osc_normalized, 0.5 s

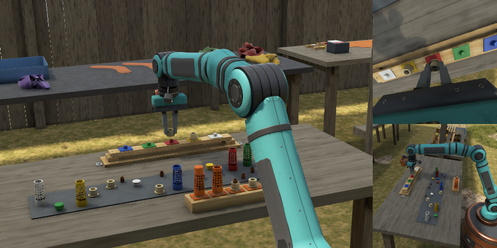R 887 151 86, -1 0 -100, 0 100 0, 21. Camera -786 497 634, 93 -22 -30, -24 -97 -3

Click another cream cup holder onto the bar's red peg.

[-0.005, 0.000, 0.000, 0.000, -0.009, 0.000, 1.00]
